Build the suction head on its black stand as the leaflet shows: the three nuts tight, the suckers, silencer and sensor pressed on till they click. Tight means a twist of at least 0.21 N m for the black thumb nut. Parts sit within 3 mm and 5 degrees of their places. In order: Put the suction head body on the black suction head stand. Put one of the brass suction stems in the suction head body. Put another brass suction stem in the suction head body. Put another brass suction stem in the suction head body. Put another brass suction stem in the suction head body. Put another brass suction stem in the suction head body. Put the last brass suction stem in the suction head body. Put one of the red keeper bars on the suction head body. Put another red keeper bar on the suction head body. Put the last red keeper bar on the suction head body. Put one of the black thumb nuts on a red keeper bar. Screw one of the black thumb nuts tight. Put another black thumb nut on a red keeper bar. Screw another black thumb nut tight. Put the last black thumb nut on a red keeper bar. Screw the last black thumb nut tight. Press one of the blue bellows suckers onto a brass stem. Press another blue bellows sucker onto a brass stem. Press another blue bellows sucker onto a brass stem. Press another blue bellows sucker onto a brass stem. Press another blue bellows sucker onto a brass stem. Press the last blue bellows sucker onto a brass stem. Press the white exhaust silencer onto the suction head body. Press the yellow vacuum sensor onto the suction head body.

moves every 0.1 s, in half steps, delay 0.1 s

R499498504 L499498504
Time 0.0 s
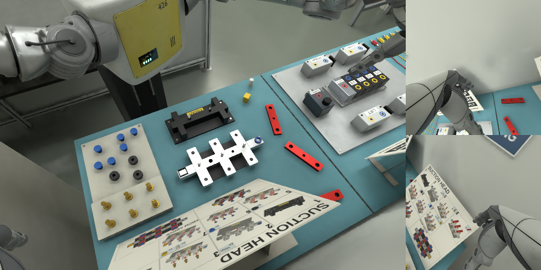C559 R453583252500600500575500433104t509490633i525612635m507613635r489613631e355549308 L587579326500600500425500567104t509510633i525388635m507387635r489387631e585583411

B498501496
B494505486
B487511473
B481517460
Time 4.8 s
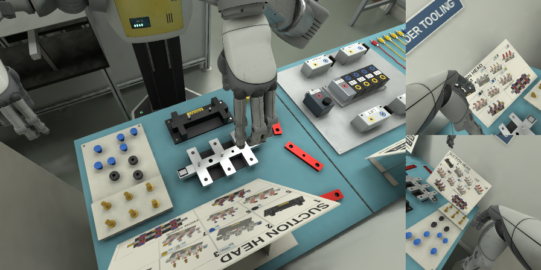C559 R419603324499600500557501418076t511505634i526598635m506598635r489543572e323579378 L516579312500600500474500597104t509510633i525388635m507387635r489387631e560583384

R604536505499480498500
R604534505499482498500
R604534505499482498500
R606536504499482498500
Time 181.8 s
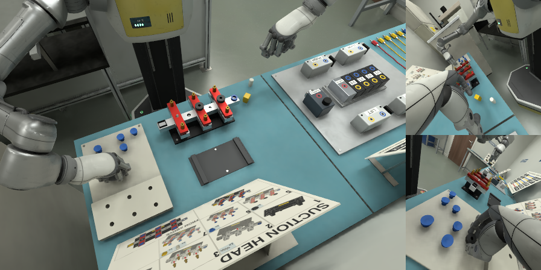C559 R437655311500600500591500543019t516533633i526570635m507568634r489544563e352610355 L560623402500600500590500543028t515480622i516418623m507453580r489457571e605591491

R502476506500498500500t501514496r500501497
R516466518500490500500t501514496r500501498
R534462533500482500500t501514496
R551462549500474500500t501514496r500502499
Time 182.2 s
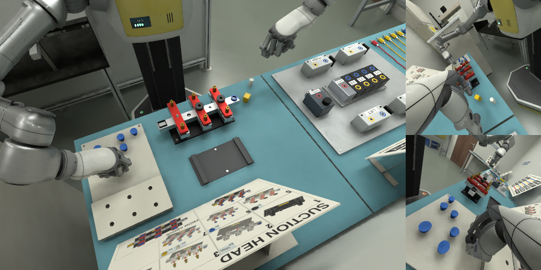C559 R441649314500600500587500549019t516533633i526570635m507568634r489545561e354607353 L560623402500600500590500543028t515480622i516418623m507453580r489457571e605591491

R561464560500468500500t501514496
R565466566500466500500t500514496
R565468566500464500500t500514496e561486472
R565468566500464500500t500514496
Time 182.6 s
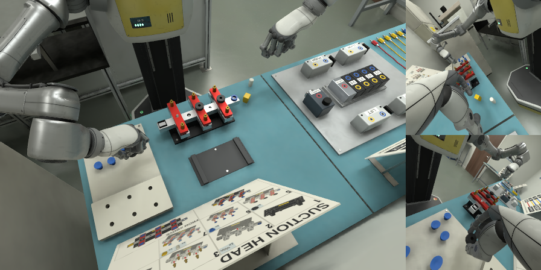C559 R457641329500600499570501572019t516534633i526570635m507568634r489547560e364605348 L560623402500600500590500543028t515480622i516418623m507453580r489457571e605591491

R565468566502466499500t500514496
R565468566502466499500t500514496
R565470566502464499500t500514496
R564472564500466500500t500514496
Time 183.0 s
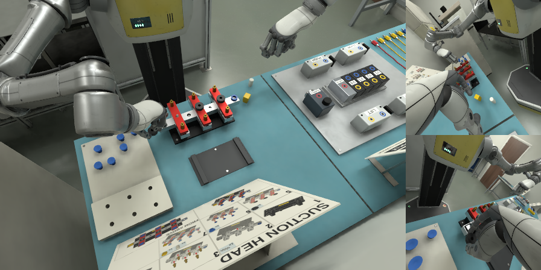C559 R471635343500600500549500587019t516534633i526570635m507568634r489547560e379603344 L560623402500600500590500543028t515480622i516418623m507453580r489457571e605591491

R561474560500468500500t500514496
R550484553500472500500t500514496
R539496542502478499500t500514496
R522506524502488499500t500514496
